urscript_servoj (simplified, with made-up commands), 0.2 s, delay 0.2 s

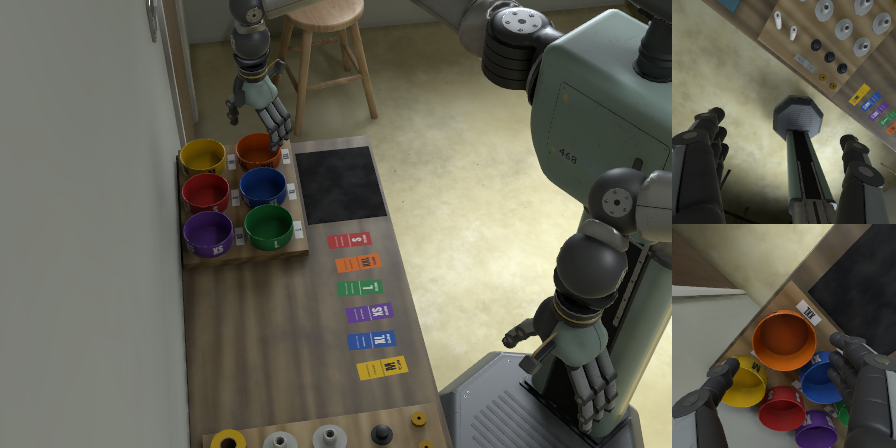R joints 88 100 -99 82 -78 2 -35, 299 -705 928, 2 0 -100, -29 96 0, 103, tips 0 -61 145, 23 59 147, 0 59 147, -23 59 147. L joints 144 36 -123 118 -72 38 -104, 448 185 1183, 0 0 -100, 0 -100 0, 126, tips 0 76 145, 23 -74 147, 0 -74 147, -23 -74 147. Torso joints 781. Base. Camera 1073 473 2172, -43 -51 -74, -76 65 0
right: servoj([1.5360, 1.7432, -1.7275, 1.4240, -1.3658, 0.0383, -0.6141])
right: rq_move(46)
right: set_thumb([0.000, -0.061, 0.145])
right: set_index([0.023, 0.059, 0.147])
right: set_middle([0.000, 0.059, 0.147])
right: set_ring([-0.023, 0.059, 0.147])
left: servoj([2.5106, 0.6208, -2.1394, 2.0622, -1.2583, 0.6649, -1.8110])
left: rq_move(0)
left: set_thumb([0.000, 0.076, 0.145])
left: set_index([0.023, -0.074, 0.147])
left: set_middle([0.000, -0.074, 0.147])
left: set_ring([-0.023, -0.074, 0.147])
set_torso([0.781])
set_base([0.000, 0.000, 0.0000])

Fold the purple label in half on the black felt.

right: rq_move(7)
right: set_thumb([0.000, -0.071, 0.146])
right: set_index([0.023, 0.093, 0.137])
right: set_middle([0.000, 0.072, 0.147])
right: set_ring([-0.023, 0.092, 0.137])
set_base([0.000, 0.000, 0.0003])
